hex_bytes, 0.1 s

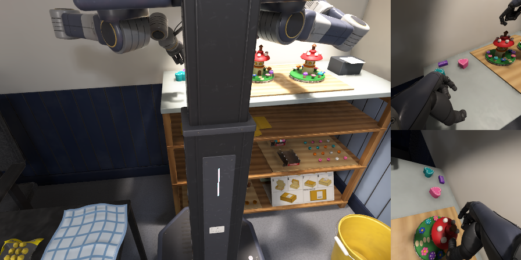R 321 240 1124, 0 100 1, -72 -1 69, 31, tips 15 15 108, 15 80 109, 7 43 74, -10 41 66, -22 39 59. L -29 300 936, 43 90 0, 0 0 -100, 32, tips 15 -14 125, 15 -80 126, 7 -43 74, -10 -40 66, -22 -39 60. Base. Camera 1303, -2 55 83, 100 3 0

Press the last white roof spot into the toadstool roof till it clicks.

8757A577D8027F68F9AB2800800800800800800800800800800800800800800800800800800800800800AA1800800800800800800800800800800800800800800800800800800
